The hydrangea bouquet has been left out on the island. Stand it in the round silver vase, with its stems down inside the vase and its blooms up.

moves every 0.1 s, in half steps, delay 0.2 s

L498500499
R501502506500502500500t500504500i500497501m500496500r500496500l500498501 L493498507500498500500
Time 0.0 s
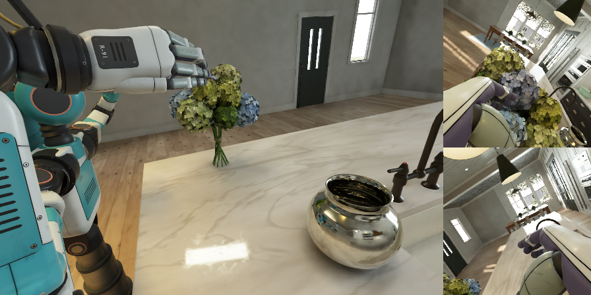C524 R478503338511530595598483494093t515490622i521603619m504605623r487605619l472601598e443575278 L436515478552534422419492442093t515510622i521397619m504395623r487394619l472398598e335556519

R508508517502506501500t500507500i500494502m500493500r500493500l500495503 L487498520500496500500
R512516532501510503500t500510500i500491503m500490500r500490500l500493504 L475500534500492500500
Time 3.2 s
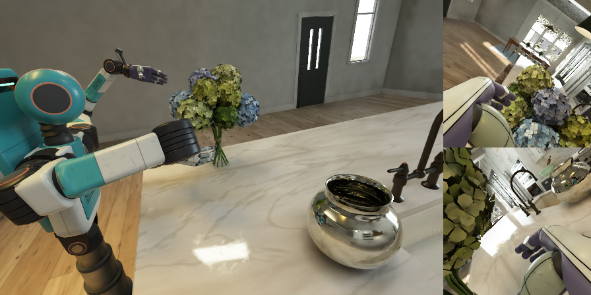C524 R474587447555514582583500444075t515503622i521592622m504593623r488593619l472593603e467546367 L422515499565534432430492429093t515510622i521397619m504395623r487394619l472398598e312553508

R492500512
hold
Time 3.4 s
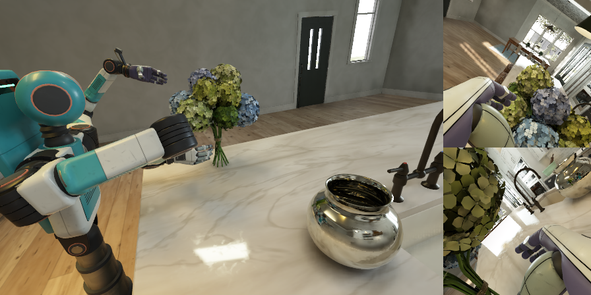C524 R472587451554512583584500445075t515503622i521592622m504593623r488593619l472593603e466545370 L422515499565534432430492429093t515510622i521397619m504395623r487394619l472398598e312553508

hold
hold
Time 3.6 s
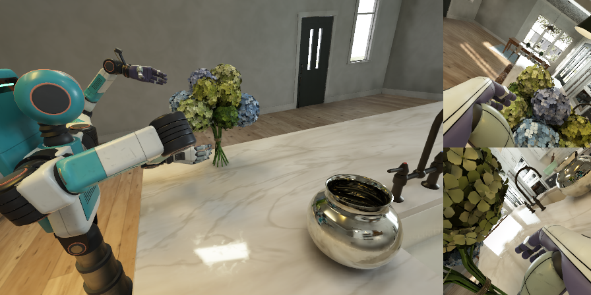C524 R471587451554512583584500446075t515503622i521592622m504593623r488593619l472593603e465544372 L421515500565534432430492429093t515510622i521397619m504395623r487394619l472398598e311552507

hold
L499498497
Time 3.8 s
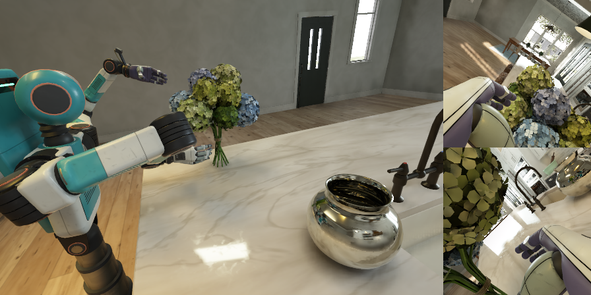C524 R471587452554512583584500446075t515503622i521592622m504593623r488593619l472593603e465544372 L422515500565534432430491429093t515510622i521397619m504395623r487394619l472398598e311552507

R501496496 L502498497
hold
L499498497
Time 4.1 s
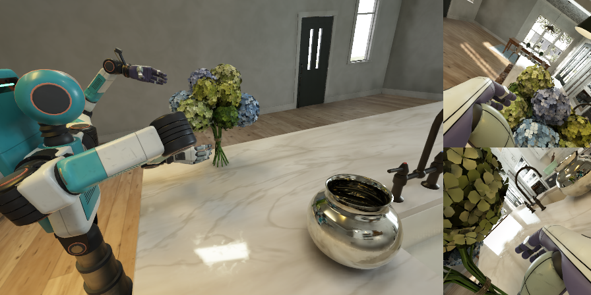C524 R471587451554512583584500446075t515503622i521592622m504593623r488593619l472593603e465544372 L422515500565534432430492429093t515510622i521397619m504395623r487394619l472398598e311552507

L498498499
hold
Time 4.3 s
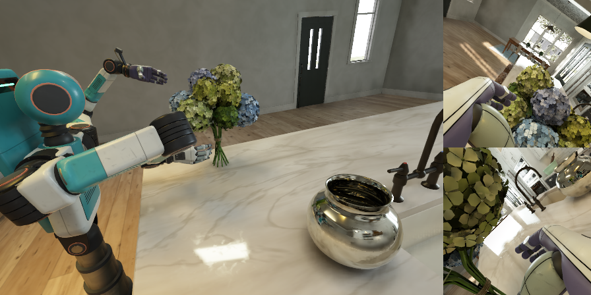C524 R471587451554512583584500446075t515503622i521592622m504593623r488593619l472593603e466544371 L422515499565534432430492429093t515510622i521397619m504395623r487394619l472398598e312552508

R501500503
R510498514e492490512
R520496528501500498500e490484515
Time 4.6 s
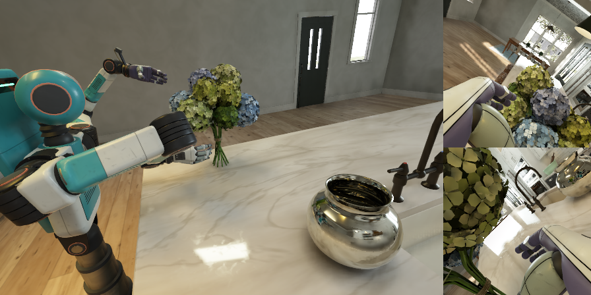C524 R472587451554512583584500446075t515503622i521592622m504593623r488593619l472593603e466544371 L422515499565534432430492429093t515510622i521397619m504395623r487394619l472398598e312552508

R528494541e492496516 Le498498499
R534494550e498514513
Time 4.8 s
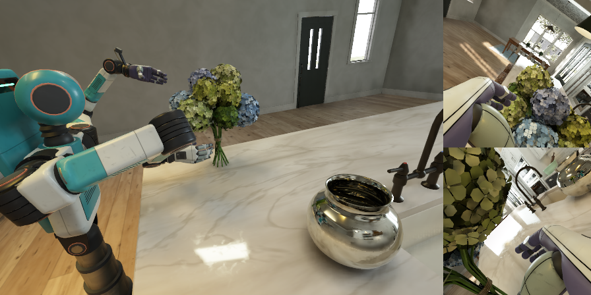C524 R473587453554512583584500446075t515503622i521592622m504593623r488593619l472593603e465543372 L422515499565534432430492429093t515510622i521397619m504395623r487394619l472398598e312552508

R536490551503500499500e500524514
R532492548e499520512
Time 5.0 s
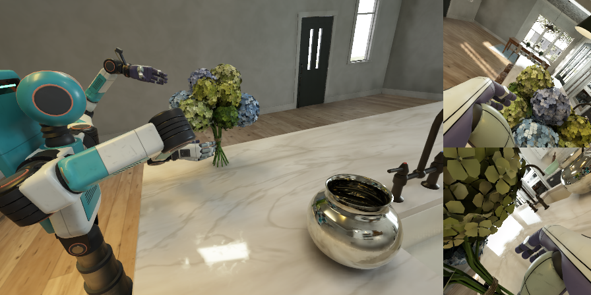C524 R477586458554512583584500445075t515503622i521592622m504593623r488593619l472593603e464543374 L422515500565534432430491429093t515510622i521397619m504395623r487394619l472398598e312553508

R529492543
R524494533
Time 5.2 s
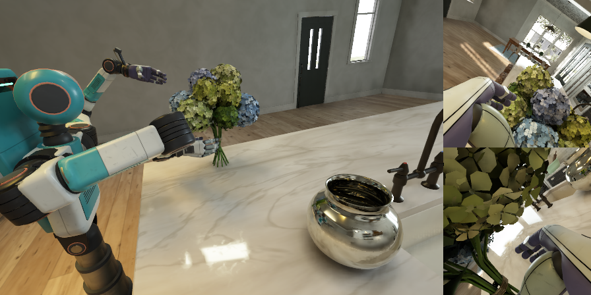C524 R480585464554510583584500445075t515503622i521592622m504593623r488593619l472593603e464545376 L421514499565534432430492429093t515510622i521397619m504395623r487394619l472398598e311552507

R520488523 L498498499
R515490520
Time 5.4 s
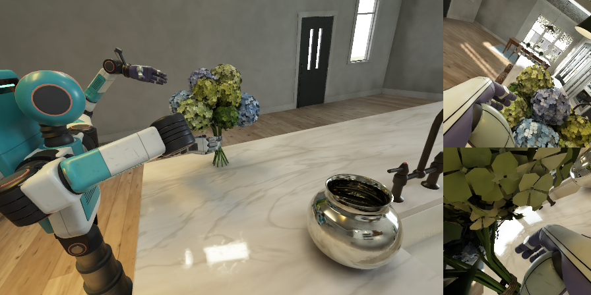C524 R483585469554511583584500445075t515503622i521592622m504593623r488593619l472593603e463546378 L422515499565534432430491429093t515510622i521397619m504395623r487394619l472398598e312552508

R514492522e499510509
R513492523 L500500500
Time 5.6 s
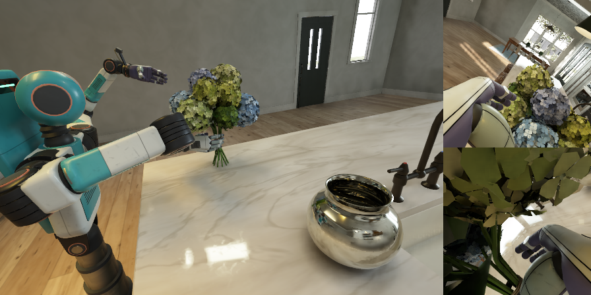C524 R486583471554511583584500445075t515503622i521592622m504593623r488593619l472593603e463546378 L422515499565534432430492429093t515510622i521397619m504395623r487394619l472398598e312552508

R511488522
R510490521
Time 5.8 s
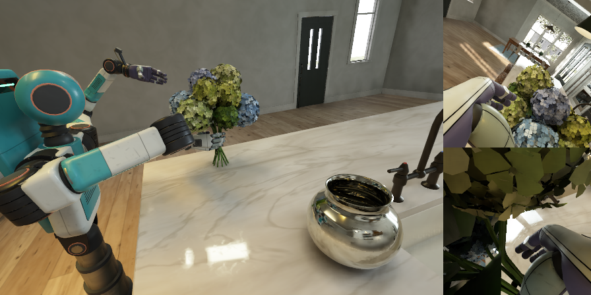C524 R487583474554511583584500445075t515503622i521592622m504593623r488593619l472593603e463547379 L422515499565534432430492429093t515510622i521397619m504395623r487394619l472398598e312552507

R509490516
R508494510
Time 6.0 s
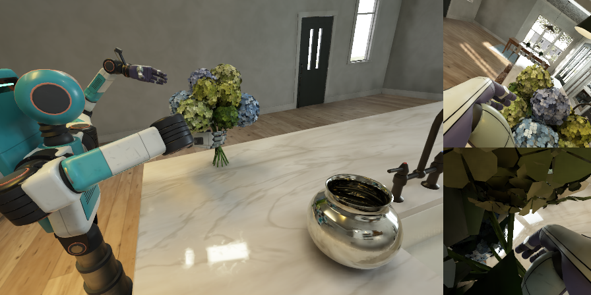C524 R489582476554511583584500445075t515503622i521592622m504593623r488593619l472593603e462547380 L422515499565534432430491429093t515510622i521397619m504395623r487394619l472398598e311552507

R504496505
hold
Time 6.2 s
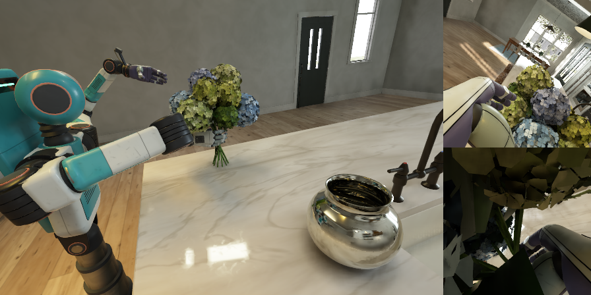C524 R490581478554511583584500446075t515503622i521592622m504593623r488593619l472593603e462547382 L422515499565534432430491429093t515510622i521397619m504395623r487394619l472398598e311552507

hold
Rt500501500i500498500m500498500r500497500l500498501
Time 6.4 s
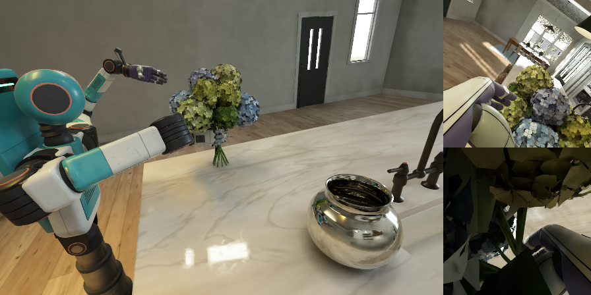C524 R490581478554511583584500446075t515503622i521592622m504593623r488593619l472593603e462547382 L422515499565534432430492429093t515510622i521397619m504395623r487394619l472398598e311552507

Rt500504500i500495501m500495500r500494500l500496502
Rt500504500
Rt500504500i500494500m500495500r500495500l501496501
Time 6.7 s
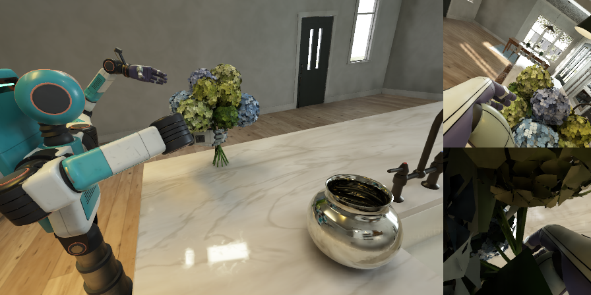C524 R490581478554511583584500446073t515504622i521591622m504592623r488591619l472592603e461547382 L422515499565534432430492429093t515510622i521397619m504395623r487394619l472398598e311552507

Rt500503500m500495500r500495500l501496501
Rt500503500i500496500m500495500r500495500
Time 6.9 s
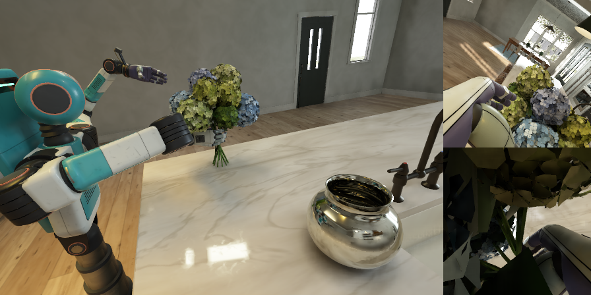C524 R490581478554511583584500446067t515506622i521588623m504588623r488587619l472589604e461547382 L422515499565534432430492429093t515510622i521397619m504395623r487394619l472398598e311552507

Rt500503500i500495500m500495500r500495500l500500501
Rt500503500i500493500m500495500r500495500
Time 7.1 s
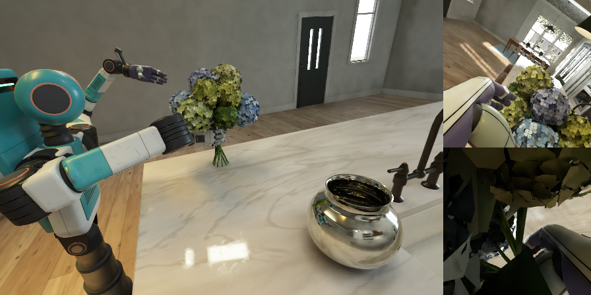C524 R490581478554511583584500446061t515508622i521584623m504585623r488584619l473586605e461547382 L422515499565534432430492429093t515510622i521397619m504395623r487394619l472398598e311552507

Rt500503500m500495500r500495500l500499500
Rt500504500i500494500m500495500r500495500l500497501
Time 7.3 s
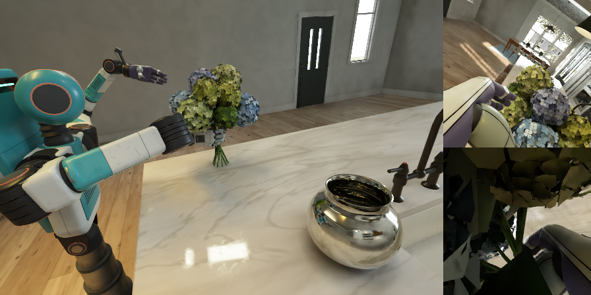C524 R490581478554511583584500446057t515510622i521581623m504582623r488581619l472586605e462547382 L422515499565534432430492429093t515510622i521397619m504395623r487394619l472398598e311552507

Rt500504500i500495500m500495500r500495500
Rt500504500i500495500m500495500r500495500l500499500
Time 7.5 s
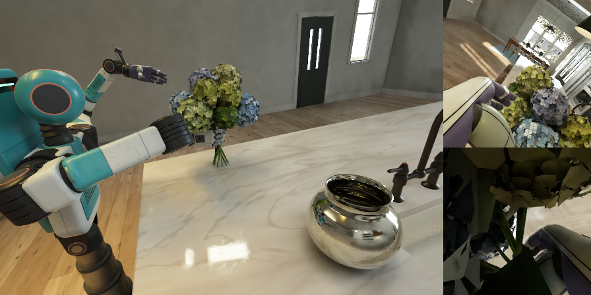C524 R490581478554511583584500446051t515512622i521577623m504579623r488578619l472585605e462547382 L422515499565534432430492429093t515510622i521397619m504395623r487394619l472398598e311552507

Rt500504500i500502500m500495500r500495500l500497501
Rt500504500i500503500m500495500r500495500l500497501
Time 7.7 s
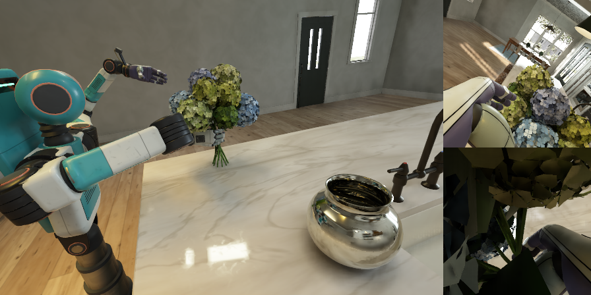C524 R490581478554511583584500445044t515515622i521573623m504575623r488574619l472584606e462547382 L422515499565534432430491429093t515510622i521397619m504395623r487394619l472398598e311552507

R498498499t500504500m500495500r500495500l500498501
Rt500504500m500495500r500495500l500496501
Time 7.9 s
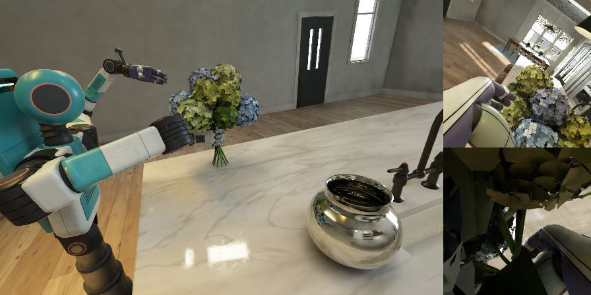C524 R490580478554511583584500445042t515517622i521575623m504573623r488572619l472582606e461547382 L422515499565534432430492429093t515510622i521397619m504395623r487394619l472398598e311552507

R499498502t500507499i500496500m500498499r500499500l500494501
Rt501520495i500490499m500496498r500498499l500491501
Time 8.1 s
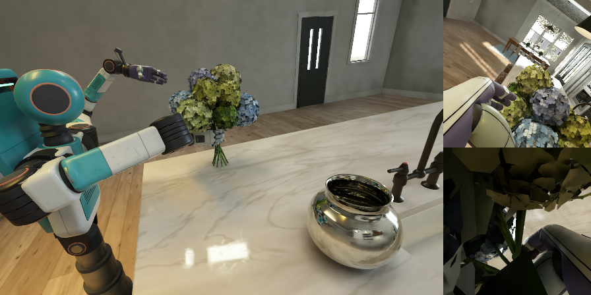C524 R490581478554511583584500445041t515517622i521576623m504571623r488570619l472581607e461547382 L422515499565534432430491429093t515510622i521397619m504395623r487394619l472398598e311552507

Rt503531490i499484498m500493497r500496499l500492501
Rt503530490i499486498m500491497
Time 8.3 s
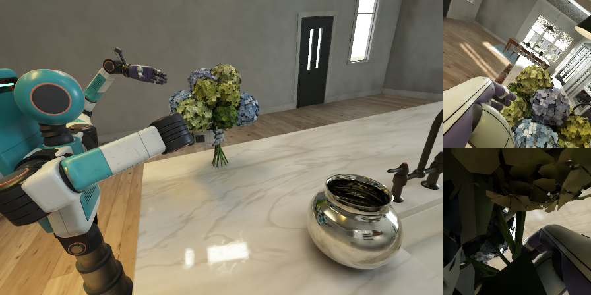C524 R490580478554511583584500446039t515518622i521574623m504571623r488570620l472577607e461547382 L422515499565534432430492429093t515510622i521397619m504395623r487394619l472398598e311552507

Rt503531490i499484497m500488497l500497500
Rr501494499l500497500
